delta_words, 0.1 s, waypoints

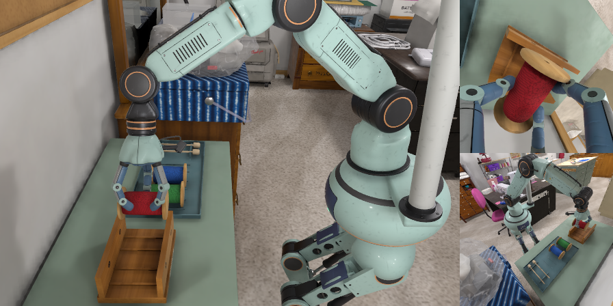R -164 503 602, 2 94 -34, 3 -34 -94, 53, tips 0 -41 147, 25 18 145, -25 19 146. Camera 659, 3 52 85, 100 -5 0

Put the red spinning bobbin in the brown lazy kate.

R left 3 near 78 tipaway 0 close 15t500511497i497495499m503493498
